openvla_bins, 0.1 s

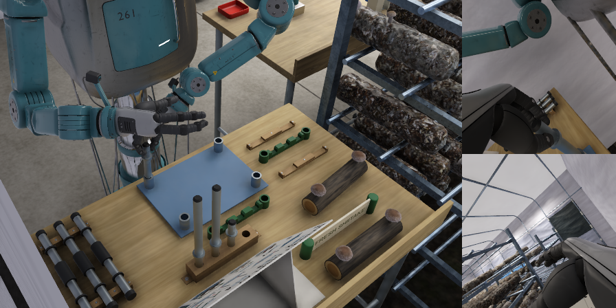R -90 -90 966, 85 -28 45, 53 39 -75, 96, tips 15 -12 123, 21 106 124, 4 106 125. L -227 -16 1297, -23 80 56, 75 -22 63, 12, tips 16 -32 124, 24 -58 125, 6 -60 125. Base. Camera 1066, 3 -71 -70

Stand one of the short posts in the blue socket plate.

128 128 128 128 128 128 255 128 128 128 128 128 128 128 128 128 127 131 130 130 129 127 0 128 128 128 128 128 128 128 128 128 128 128 128
